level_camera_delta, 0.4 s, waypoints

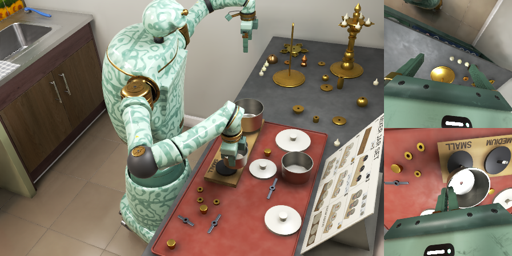R 53 939 951, 2 100 9, 27 -9 96, 4. L 177 874 1642, 0 100 0, 25 0 97, 110. Base. Camera 1061, -6 63 77, 100 9 0

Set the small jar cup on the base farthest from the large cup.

R501499503500500500496 L500500500500500500500 B500500500
